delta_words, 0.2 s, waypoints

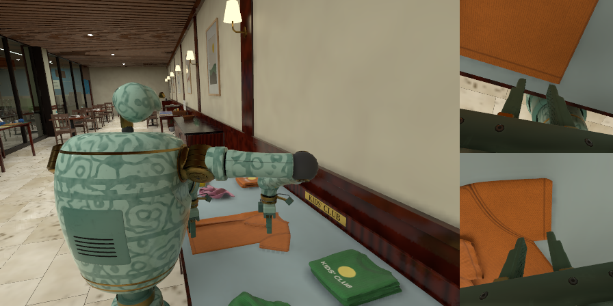R 149 576 1032, 0 100 0, -9 0 -100, 32. L -176 585 1030, 0 100 0, 34 0 -94, 33. Base. Camera 659, -1 23 97, 100 3 0

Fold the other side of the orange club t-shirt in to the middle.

R right 1 down 1 tipaway 0 L down 1 away 1 tipaway 0 B490495504
